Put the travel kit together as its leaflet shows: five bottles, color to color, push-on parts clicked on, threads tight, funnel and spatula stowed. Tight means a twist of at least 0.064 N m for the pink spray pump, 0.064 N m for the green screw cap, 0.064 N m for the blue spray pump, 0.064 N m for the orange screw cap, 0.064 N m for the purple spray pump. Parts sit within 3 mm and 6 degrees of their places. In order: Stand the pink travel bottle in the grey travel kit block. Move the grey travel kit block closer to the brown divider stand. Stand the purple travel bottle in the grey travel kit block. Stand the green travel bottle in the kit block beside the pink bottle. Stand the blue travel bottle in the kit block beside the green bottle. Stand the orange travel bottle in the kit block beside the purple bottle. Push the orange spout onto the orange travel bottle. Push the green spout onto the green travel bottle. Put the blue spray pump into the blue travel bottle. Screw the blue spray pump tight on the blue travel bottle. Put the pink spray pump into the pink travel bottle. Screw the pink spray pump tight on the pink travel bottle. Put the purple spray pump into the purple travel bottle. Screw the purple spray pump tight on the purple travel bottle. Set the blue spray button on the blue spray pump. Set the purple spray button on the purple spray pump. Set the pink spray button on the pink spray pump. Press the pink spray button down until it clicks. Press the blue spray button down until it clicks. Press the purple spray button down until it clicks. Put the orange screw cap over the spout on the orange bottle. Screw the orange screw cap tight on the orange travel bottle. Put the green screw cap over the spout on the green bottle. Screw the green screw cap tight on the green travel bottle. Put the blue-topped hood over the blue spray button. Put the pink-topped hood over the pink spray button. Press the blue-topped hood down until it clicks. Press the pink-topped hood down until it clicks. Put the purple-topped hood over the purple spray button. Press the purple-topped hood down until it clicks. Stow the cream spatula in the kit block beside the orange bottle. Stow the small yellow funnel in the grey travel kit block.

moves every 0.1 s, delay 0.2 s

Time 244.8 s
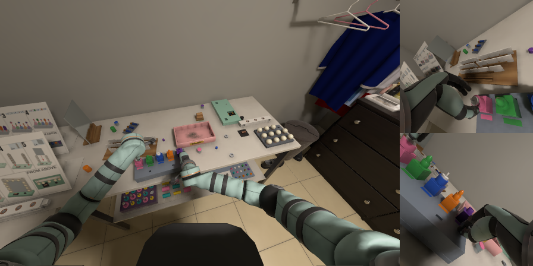C547 R483653344490593536476462589000t512540603i520541605m505543605e563610282 L426639339500600500584500446033t512483604i520438605m506438605e409611263 E500545

L501506500
hold
hold
Lt500498500i500502500m500502500
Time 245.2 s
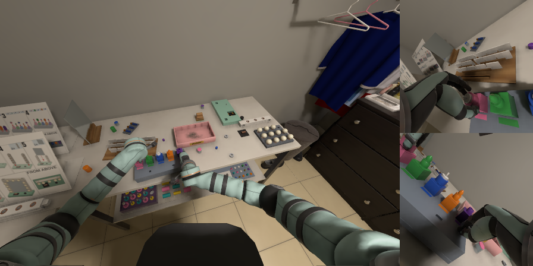C547 R483653344490593536476462589000t512540603i520541605m505543605e563610282 L426644340500600501585500447033t512483604i520438605m506438605e408610263 E500545

Lt500495500i500504500m500504500
hold
Lt500496500i500504500m500504500
Lt500496500i500504500m500504500
Li500504500m500504500
Lt500501500i500504500m500499500
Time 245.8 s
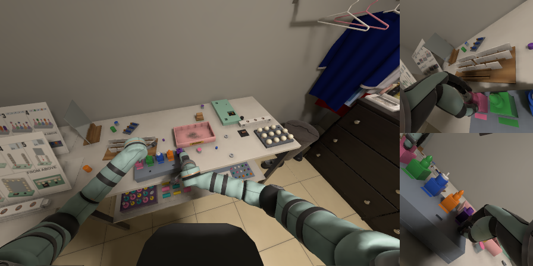C547 R483653344490593536476462589000t512540603i520541605m505543605e563610282 L426644340500600501585500447023t513479604i520443605m506443605e408610263 E500545

Lt500498500i499500500m500501500
Lt501493498i499501499m500502499
Lt501489497i499502499m500504498
Lt501492498m500503499
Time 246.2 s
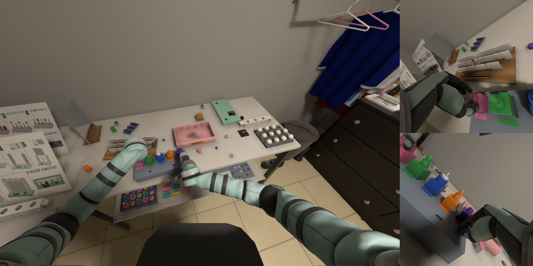C547 R483653344490593536476462589000t512540603i520541605m505543605e563610282 L426644340500600501585500447023t513479605i520444605m506443605e408610263 E500545

Lm500504499
Lt500494499i500504499
hold
Lt500493499
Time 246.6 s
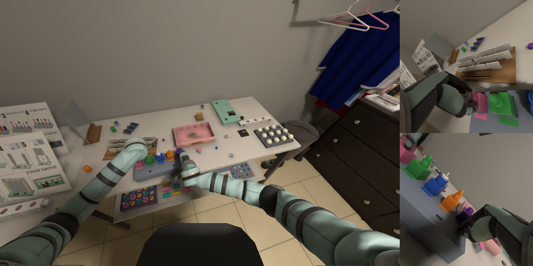C547 R483653344490593536476462589000t512540603i520541605m505543605e563610282 L426644340500600501585500447021t513477604i520443605m506443605e408610263 E500545

Lt500491498m499505499
Lt501490497i499504499
L501499499499502500500t501489497i499505499m499505498
L501499499499509500500t501489497m500506498
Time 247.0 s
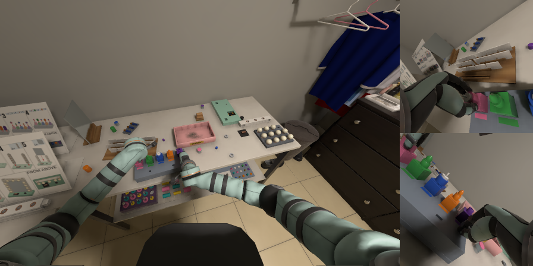C547 R483653344490593536476462589000t512540603i520541605m505543605e563610282 L426644340500600501585500447021t513477604i520444605m505444605e408610263 E500545

L500499499500516500500i499506499
L500499499500526500500t500489497
L500499499500534500500t499487496i499507498m500506498
L500499499500538500500t497487496
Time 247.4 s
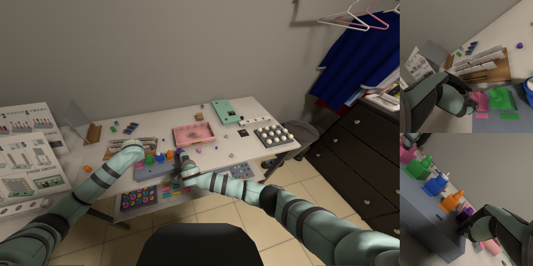C547 R483653344490593536476462589000t512540603i520541605m505543605e563610282 L426644339500600500573500432020t515477604i520444605m505444605e403607262 E500545

L500499499500539500500
L501499499499538499500t496488496
L502498499499538499500
L502498499500538499500t492488497i499509498m501504499
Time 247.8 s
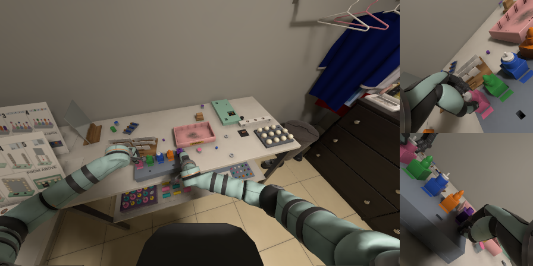C547 R483653344490593536476462589000t512540603i520541605m505543605e563610282 L425645339499600500525500403019t517476604i520443605m504446605e389595258 E500545

L501499499500539499500
L501499499499539499500
L500499499499538500500
L498499500500538500500t493489496i499506498m500508497
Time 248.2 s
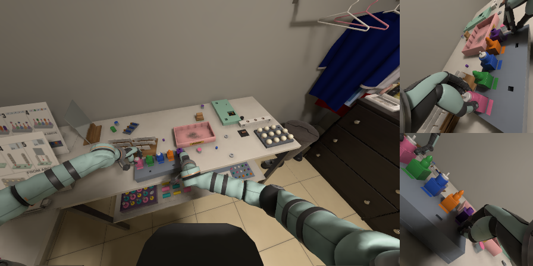C547 R483653344490593536476462589000t512540603i520541605m505543605e563610282 L426645339500600499468499405019t515476604i520444605m505444605e380582258 E500545

L499499500500538500500
L500498500500538499500
L502498499500539499500i499509498m501505498
L503498498500539500500
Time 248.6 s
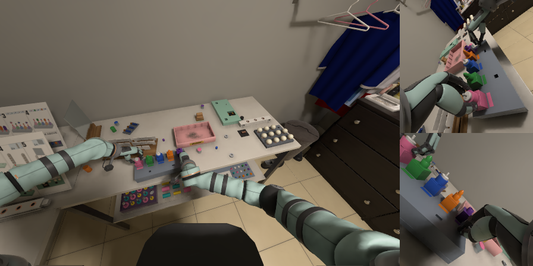C547 R483653344490593536476462589000t512540603i520541605m505543605e563610282 L425645340499600500418499443018t511475604i520443605m505447604e380575265 E500545

L502499499499537500500t502493498m501499500
L501499499499530500500t504496500m500498501
L501499498500522501500t506494499i499506499m499500500
L500499498500512501500t506493499i499505499m499502500
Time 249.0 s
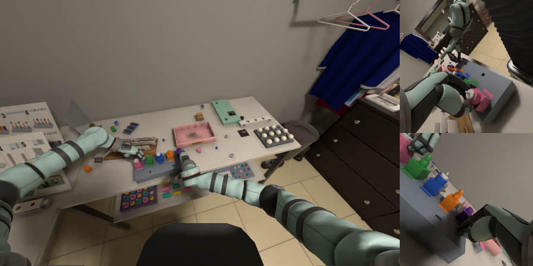C547 R483653344490593536476462589000t512540603i520541605m505543605e563610282 L426645340500600500401500489012t507471602i520445605m506449603e385578272 E500545

L500499498t504492498
Lt502491497i499508498m500503499
hold
Lt501494499i500506499
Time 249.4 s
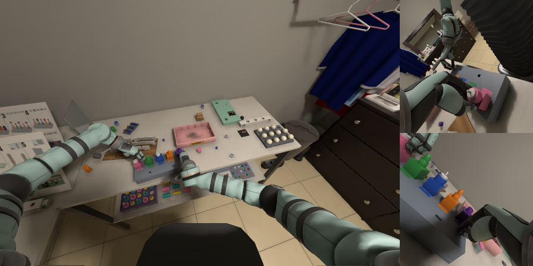C547 R483653344490593536476462589000t512540603i520541605m505543605e563610282 L426644339500600500400500505011t510471603i520444605m505450604e388579276 E500545

Lt501499500i500502500m500499501
Lt501502500i500499500m500498501
Lt501502500i500499500m500497501
Lt500503500i500498500m500497500
Lt500503500i500498500m500496500
Lt501506501i500495500m500493501
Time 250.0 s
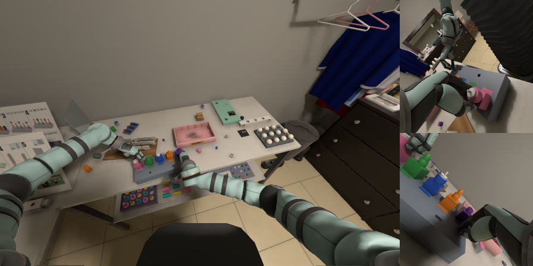C547 R483653344490593536476462589000t512540603i520541605m505543605e563610282 L426644339500600500400500504012t510471603i520443606m505450604e388579276 E500545

Lt502507501m500493501
Lt502507501i500498500m500494501
hold
Li500502500
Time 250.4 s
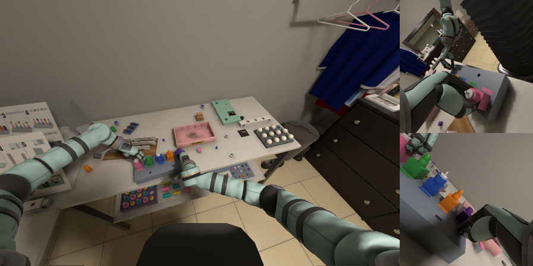C547 R483653344490593536476462589000t512540603i520541605m505543605e563610282 L425645339500600500400500504025t511478604i520438606m505442604e388579276 E500545

hold
hold
R501491499 L501489499t501501501
R501480500t501501500i499497499e504496506 L501478499
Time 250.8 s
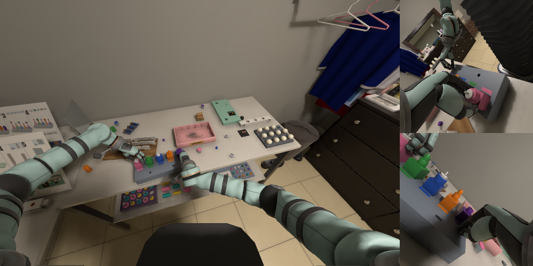C547 R483653344490593536476462589000t512540603i520541605m505543605e563610282 L425645339500600500400500504029t512481604i520439606m505440605e388579276 E500545

R502470505497499499500t501495501i500503501m500503500e505490513 L502468499500498500500
R504466510493497498500t501483502i502516502m501514501e503485517 L503464499500495500500
R505468518489496497500t500476501i501521501m501522500e500479522 L504470499500489500500
R506474525486496495500t500478501i500521500e497473527 L505478500500484500500
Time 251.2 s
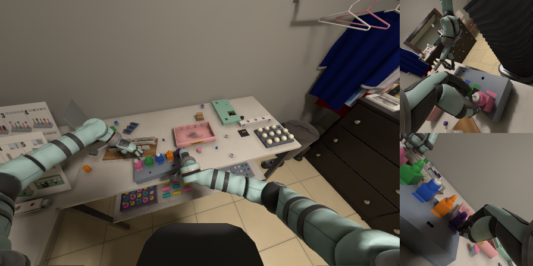C547 R484644345490594533474466590000t512538603i520543606m505544606e565606286 L426634339499600500400499502029t513482605i520440606m505440605e384572274 E500545

R507476527485495494500i499516498m500511499 L506484501500482499500
R506477526485495495500i499507498 L506486501500482499500
R505481520488496496500 L506486500500482500500
R504486513491497497500 L506486500500482500500
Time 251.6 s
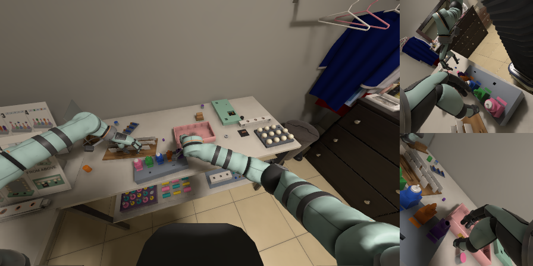C547 R486634354496599514467485593036t513515605i521564607m506564605e564597295 L427626340500600500402500481029t513482605i520440606m505440605e381568271 E500545

R503491506495498498500 L507486499501482500500
L507487499501482500500
L506487500500481499500
L507486501500481499500
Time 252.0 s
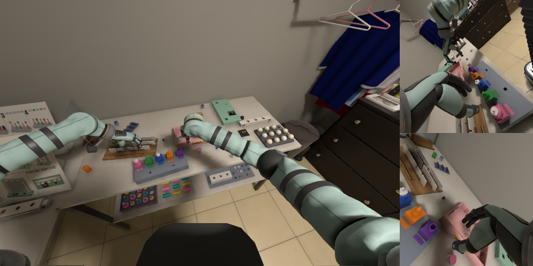C547 R488628361500600500462500592040t512513605i520566605m506565605e561588300 L430620340499600500411499454029t513482605i520440606m505440605e378563267 E500545

L507486501500482500500
L506487500500482500500
L506487500500482500500
L506486500500481500500
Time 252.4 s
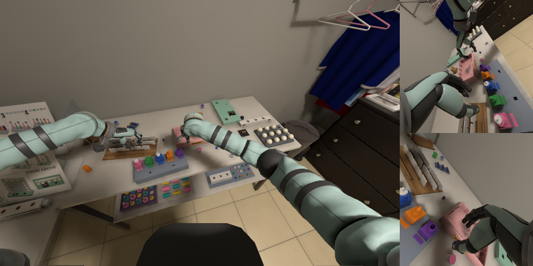C547 R488628361500600500462500592040t512513605i520566605m506565605e561588301 L432615341500600500428500431029t513482605i520440606m505440605e376557265 E500545

L507486500500481500500
L507487500500481500500
L507487500500482500500
L507487500500482500500
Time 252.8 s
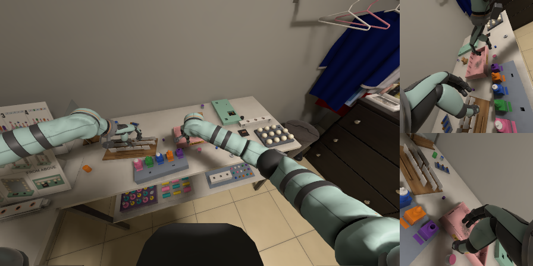C547 R487628361500600500462500592040t512513605i520566605m506565605e561588301 L435609341500600500453500412029t513482605i520440606m505440605e376553266 E500545

L506487500501483500500
L505489500501486499500
L503493500500492499500
hold
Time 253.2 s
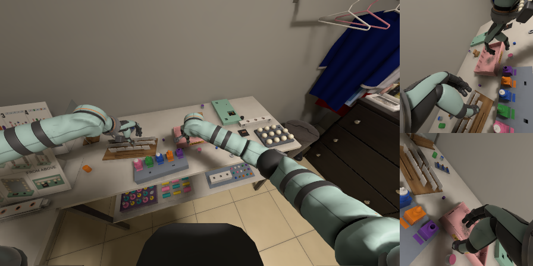C547 R487628361500600500462500592040t512513605i520566605m506565605e561588301 L437605342500600500476500403029t513482605i520440606m505440605e377553268 E500545

hold
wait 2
L502498498
hold
L502499498
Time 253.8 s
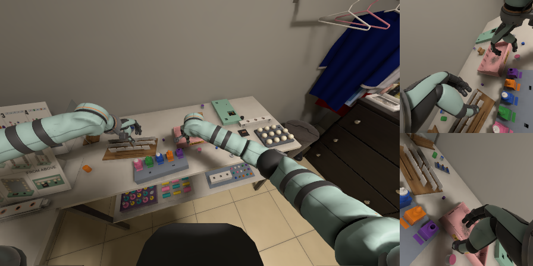C547 R487628361500600500462500592040t512513605i520566605m506565605e561588301 L438603342501600500482500402029t513482605i520440606m505440605e378553269 E500545

hold
hold
hold
B500500502
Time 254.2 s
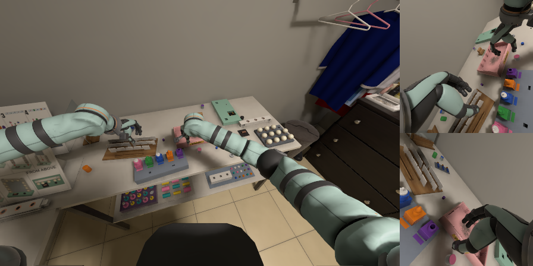C547 R487628361500600500462500592040t512513605i520566605m506565605e561588301 L438603342501600500482500402029t513482605i520440606m505440605e378553269 E500545

B502502507
B503505514
B505507521
B506509528
B507512536
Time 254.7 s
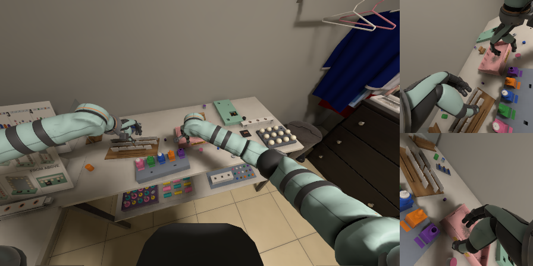C547 R487628361500600500462500592040t512513605i520566605m506565605e558588302 L437603342500600500482500402029t513482605i520440606m505440605e376553269 E500545

B509514542
B510515548
B511517554
B512519559
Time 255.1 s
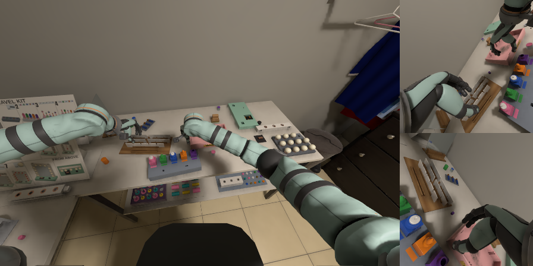C547 R487628361500600500462500592040t512513605i520566605m506565605e560588301 L438603342501600500482500402029t513482605i520440606m505440605e377553269 E500545

B513521564
B514523569
B515524572
B515525575
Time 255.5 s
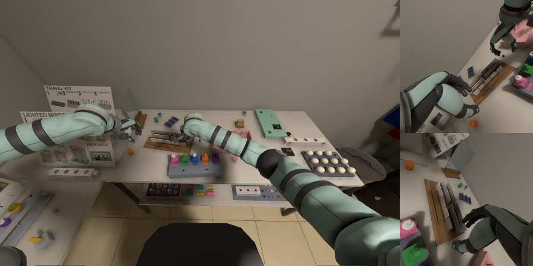C547 R487628361500600500462500592040t512513605i520566605m506565605e560588301 L438603342501600500482500402029t513482605i520440606m505440605e377553269 E500545

B515526578
B515526580
B516526580
B516527581
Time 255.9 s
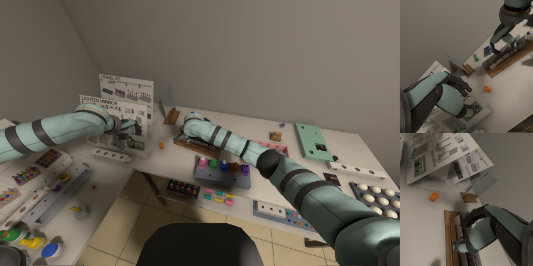C547 R487628360500600500462500592040t512513605i520566605m506565605e560588300 L438603341501600500482500402029t513482605i520440606m505440605e377553269 E500545

B516527581
B516526580
B516526579
L501498498500500501500 B515526576
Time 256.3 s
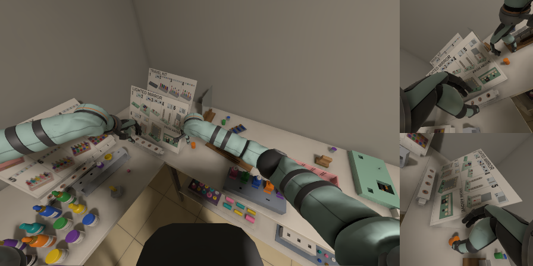C547 R487628360500600500462500592040t512513605i520566605m506565605e560588300 L438603341501600500482500402029t513482605i520440606m505440605e377553269 E500545

B514524573
B514523570
L502497498 B513522567
B512520562
